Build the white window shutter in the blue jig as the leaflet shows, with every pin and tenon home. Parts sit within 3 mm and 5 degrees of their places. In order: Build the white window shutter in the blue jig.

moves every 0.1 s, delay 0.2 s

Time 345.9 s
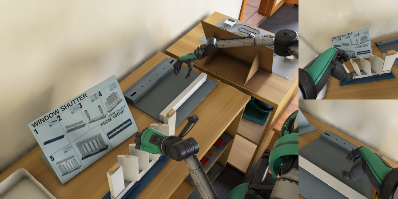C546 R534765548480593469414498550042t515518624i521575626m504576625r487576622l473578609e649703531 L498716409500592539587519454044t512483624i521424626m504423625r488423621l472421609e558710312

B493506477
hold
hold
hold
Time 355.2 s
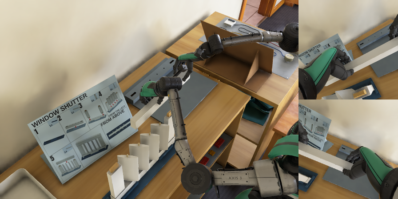C546 R526728501477593471421500561022t515525624i521562625m505563625r488563621l473562609e642685516 L500728470510598514577501436022t515474624i521438626m504437625r488437622l473439609e531715371

R480480454500501500500e473488479 L481480454
R482482453e473488477 L482481453
R483486451e473489475 L484484451
R485488450e476491475 L485488450
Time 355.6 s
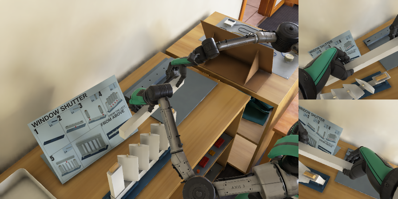C546 R518720483478593470421500561022t515525624i521562625m505562625r488563621l473562609e631679509 L490719452511598514576501436022t515474624i521438626m504437625r488437622l473439609e530710358

R487494450e476494474 L487494450
R489499451e480495475 L490498452
R493505458 L493503458500500500500l499502500
R496505467i499481493m500490496l502496499 L496505467
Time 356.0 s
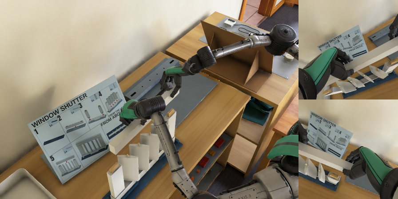C546 R512716462478593470421501561022t515525624i521562625m505563625r488563621l473563609e621675499 L483715432511598514576501435022t515474624i521438626m504437625r488437622l473439609e533707343

R498504482 L499504482
R499502494 L500500494500500499500
hold
Rl501497499
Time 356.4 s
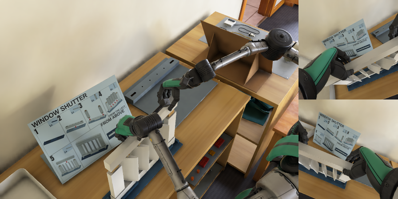C546 R510718448478593470421501561022t515525624i521562625m504563625r488563622l473563609e615675492 L481717418510598514576501435022t515474624i521438626m504437625r488437622l472439609e537705331

R501500500 L500500501
R502502499501502501500 L500502501501501500500
R503504499501504501500 L500504502502502500500
R503503499 L501503502
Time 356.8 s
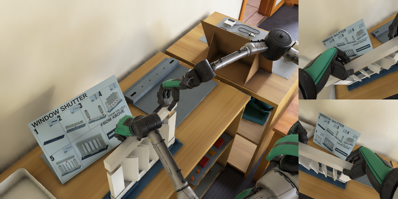C546 R510718448478593470421501561022t515525624i521562625m504563625r488563622l473563609e615675492 L481717418511598514576501435022t516475624i521438626m504437625r488438622l472439609e537705331

R501501500 L501501501
L501499500500500500500
L501499500
hold
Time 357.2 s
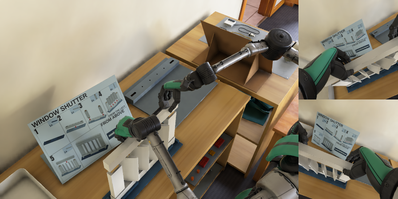C546 R510719448477593471422500563022t515525624i521562625m504563625r487563622l473563609e615675492 L481718419511598515574502433022t516475624i521438626m504437625r488438622l472439609e538705331

L501500500
R501501499501500500500 L501500499
R501504499 L501503499
R500507499 L501506500
R500508500 L501507500m500508497r501506497l500503500
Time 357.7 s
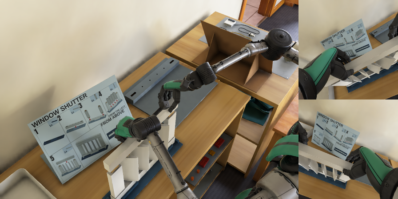C546 R510719448477593471422500563022t515525624i521562625m504563625r487563622l473563609e615675492 L481719418511598515574502433022t516474624i521438626m504437625r488438622l472439609e538705331

R500508500 L500506500
R500508500 L501506500500499500500
R500508500 L501507500r500505498l500503499
R500508499 L500507500
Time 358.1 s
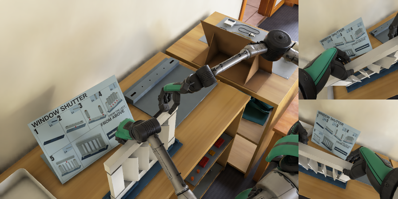C546 R510722448477593471422500563022t515525624i521562625m504563625r487563622l473563609e615677492 L481722418511598515574502433022t516475624i521438626m504437625r488438621l473440610e538706330

R501508499 L500508500
R501506500
R500502500500501500500t505536485i499480492r500495498l500498499 L501501500
R500502500e499497498
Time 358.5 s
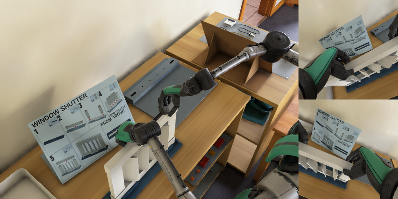C546 R510726447477593471422500563022t515525624i521562625m504563625r487563622l473563609e615678493 L481725418511598514575502433022t516475624i521438626m504438625r488438621l473440609e539706329

hold
hold
Rt503528491i499485495m500492497r500497499l500499500 Lt502472491i499515495m501505498r501503499l500502500
Rt501510498i500495498m500497499r500499500 Lt501490498i500505499m500502500r500501500l500501500
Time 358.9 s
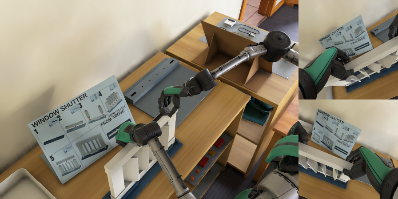C546 R511726447477593471422500563022t515525624i522562625m504563625r487563621l473563608e615678492 L481725418510598515574502433022t516475624i521438625m504438625r488438621l473440609e539707329

R500502500t500499500i500501500m500501500r500501500l500501500 Lt500501500i500499500m500499500r500499500l500499500
Rt500499500i500501500r500501500l500501500 Lt500501500i500499500r500499500l500499500
Rt500499500i500502500m500502500r500502500l500502500 Lt500501500i500498500m500498500r500498500l500498500
Rt500499500i500502500m500503500r500503500l500503500 L500501500t500501500i500498500m500497500r500497500l500497500
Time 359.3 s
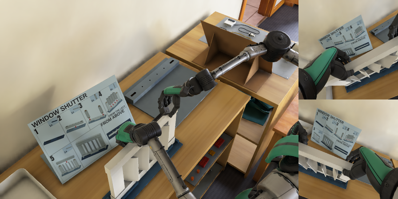C546 R511726447477593471422500563025t515523625i522563625m504564625r487564621l473564609e615678492 L481725418510598515575502433025t515477625i521437626m504436626r488437621l473439609e539707328

Rt500496500i500507500m500506500r500506500l500507500 Lt500504500i500493500m500494500r500494500l500494500
Rt500492500i500511500m500511500r500511500l499512500 Lt500508500i500489500m500489500r500489500l500487500
Rt500495500i499510500 L500499500t500505500r500490500l500488500
Rt500498500l499507500 Ll500490500
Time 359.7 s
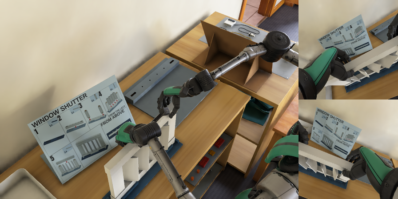C546 R510727447477593471423500563033t515520625i522568626m504569626r487569621l473570609e614678492 L481726418511598515575502434033t515480625i521431626m504431625r488432621l473433609e539707328

hold
Rt500501500 Lt500499500
hold
hold
hold
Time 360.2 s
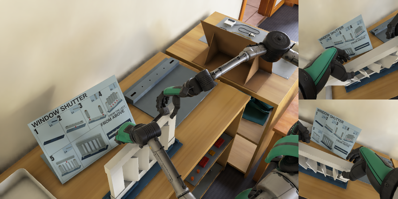C546 R510727447477593471423500563044t515517625i521576625m504576626r487577621l472579609e614678492 L481726418511598515575502434044t515483625i521424626m504424626r488423621l473421610e539707328

R500487500 L500487500
R502475500 L501475499
R509470496 L506471493
R518474492 L513475485
R530478486e513482508 L521477473
